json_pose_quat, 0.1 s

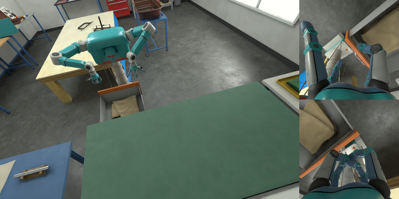R 416 -183 285, 9 0 -100, -99 -13 -9, 0, tips 0 6 96, 4 0 106, 0 7 107, -4 0 106. L 427 219 302, 0 0 -100, 99 14 0, 53, tips 0 34 123, 93 0 112, 0 -33 123, -92 0 112. Base. Camera 1572 240 1190, -65 4 -76, 20 97 -12
{"right": {"position": [0.416, -0.183, 0.285], "rotation": [0.031, -0.752, 0.658, -0.035], "gripper": 0.000, "thumb": [0.000, 0.006, 0.096], "index": [0.004, 0.000, 0.106], "middle": [0.000, 0.007, 0.107], "ring": [-0.004, 0.000, 0.106]}, "left": {"position": [0.427, 0.219, 0.302], "rotation": [0.001, -0.657, -0.754, 0.000], "gripper": 0.053, "thumb": [0.000, 0.034, 0.123], "index": [0.093, 0.000, 0.112], "middle": [0.000, -0.033, 0.123], "ring": [-0.092, 0.000, 0.112]}, "base": [0.000, 0.000, 0.000]}

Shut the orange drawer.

{"right": {"position": [0.389, -0.171, 0.266], "rotation": [0.066, -0.749, 0.655, -0.072], "thumb": [0.000, -0.003, 0.111], "index": [0.010, 0.000, 0.019], "middle": [0.000, 0.007, 0.019], "ring": [-0.011, 0.000, 0.016]}, "left": {"index": [0.096, 0.000, 0.108], "middle": [0.000, -0.033, 0.122], "ring": [-0.096, 0.000, 0.108]}}
